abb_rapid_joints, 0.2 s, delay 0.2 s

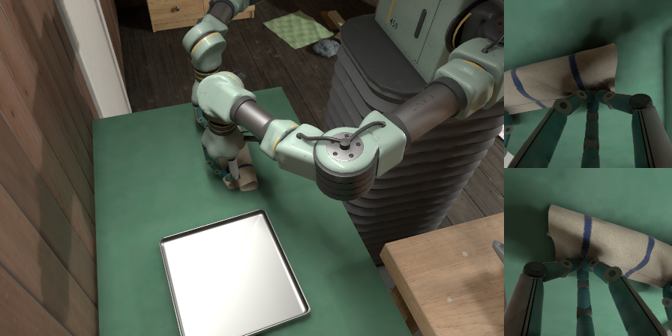R joints 77 18 -85 82 -135 105 130, 544 -54 29, 0 5 -100, 17 99 5, 10, tips 0 -22 143, 5 -7 146, -5 -7 146. L joints 78 25 -87 88 -132 102 136, 540 104 31, 1 -5 -100, -27 96 -5, 9, tips 0 21 143, 6 6 147, -4 7 146. Torso joints 375. Base. Camera 613 714 753, -14 -63 -76, -98 22 0
T_ROB_R: MoveAbsJ [76.8,18.0,-85.1,82.1,-134.6,104.5,130.2], vmax, fine, tool0;
T_ROB_R: g_MoveTo 9.9;
T_ROB_R: Set_thumb [0.0,-21.9,142.7];
T_ROB_R: Set_index [4.8,-7.1,145.8];
T_ROB_R: Set_middle [-4.8,-6.9,145.6];
T_ROB_L: MoveAbsJ [77.7,25.4,-86.6,87.6,-132.3,102.1,135.8], vmax, fine, tool0;
T_ROB_L: g_MoveTo 9.3;
T_ROB_L: Set_thumb [0.0,21.4,142.9];
T_ROB_L: Set_index [5.8,6.4,146.6];
T_ROB_L: Set_middle [-3.8,6.9,145.9];
Set_torso [374.6];
Set_base [0.0,0.0,0.0];

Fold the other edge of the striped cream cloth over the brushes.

T_ROB_R: MoveAbsJ [76.1,17.8,-85.2,81.3,-134.9,103.7,130.1], vmax, fine, tool0;
T_ROB_R: g_MoveTo 31.0;
T_ROB_R: Set_thumb [0.0,-12.2,138.6];
T_ROB_R: Set_index [-24.8,-14.4,123.8];
T_ROB_R: Set_middle [25.8,-14.3,123.2];
T_ROB_L: MoveAbsJ [76.8,25.2,-86.7,86.9,-132.7,101.3,135.8], vmax, fine, tool0;
T_ROB_L: g_MoveTo 31.7;
T_ROB_L: Set_thumb [0.0,12.0,138.7];
T_ROB_L: Set_index [-26.0,15.2,123.0];
T_ROB_L: Set_middle [25.4,14.9,123.4];
Set_base [0.1,0.1,0.0];
